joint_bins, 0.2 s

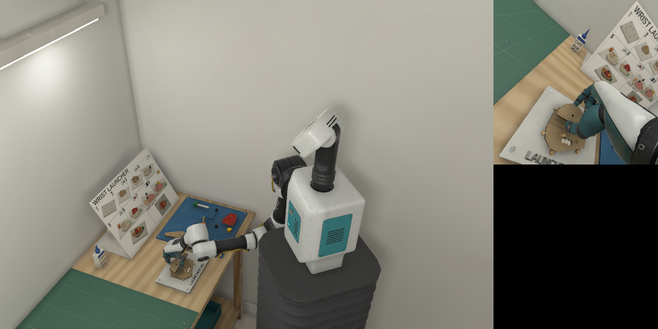R joints -5 10 101 -17 -69 47, 404 -352 48, 1 -1 -100, 75 -66 2, 22, tips 15 21 125, 15 70 125, 7 45 62, -10 43 56, -22 42 51. Torso joints 453. Base. Camera 533 901 1450, -26 -76 -59, -95 32 1

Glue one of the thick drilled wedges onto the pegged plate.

128 128 126 128 130 128 18 128 128 128 128 128 128 128 128 128 128 128 128 128 128 128 128 128 128 128
